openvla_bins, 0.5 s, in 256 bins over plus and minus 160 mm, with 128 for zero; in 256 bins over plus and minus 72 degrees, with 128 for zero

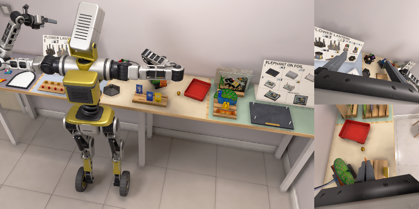R 46 -201 1916, 53 59 61, 7 69 -72, 2. L -684 -509 1739, 50 -9 86, 86 -4 -50, 110. Base. Camera 1376, 3 -73 -69

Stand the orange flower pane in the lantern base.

103 57 134 129 102 103 0 128 128 128 128 128 128 255 128 128 128
